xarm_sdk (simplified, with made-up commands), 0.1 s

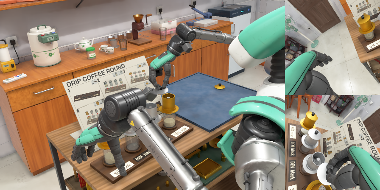R 498 -27 227, 0 -1 -100, 74 67 -1, 5, tips 15 37 125, 24 59 126, 6 55 125, -10 41 61, -22 41 55. L 349 447 243, 0 0 -100, -100 1 0, 96, tips 15 12 123, 21 -106 124, 4 -106 125, -13 -107 122, -28 -104 102. Base. Camera -84 818 685, 56 -70 -43, -80 -60 -7
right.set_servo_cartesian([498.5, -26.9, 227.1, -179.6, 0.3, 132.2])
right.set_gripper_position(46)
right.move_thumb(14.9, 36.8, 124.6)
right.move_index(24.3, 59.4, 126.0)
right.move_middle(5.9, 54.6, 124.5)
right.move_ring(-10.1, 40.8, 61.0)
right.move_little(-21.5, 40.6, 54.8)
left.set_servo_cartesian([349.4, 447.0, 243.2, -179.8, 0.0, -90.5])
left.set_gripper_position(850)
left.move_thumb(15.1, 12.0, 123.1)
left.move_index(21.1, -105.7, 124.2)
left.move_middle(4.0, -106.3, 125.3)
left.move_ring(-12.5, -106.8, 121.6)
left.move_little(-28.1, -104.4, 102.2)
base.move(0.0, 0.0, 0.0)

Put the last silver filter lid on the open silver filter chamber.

right.set_servo_cartesian([510.3, 13.7, 221.7, -180.0, 0.4, 133.4])
right.set_gripper_position(0)
right.move_thumb(15.4, 42.2, 123.2)
right.move_index(23.6, 55.1, 124.8)
right.move_middle(5.9, 53.9, 124.1)
right.move_ring(-10.4, 40.3, 61.3)
right.move_little(-21.1, 40.5, 54.7)
left.set_servo_cartesian([349.5, 446.8, 243.3, -179.8, 0.0, -90.5])
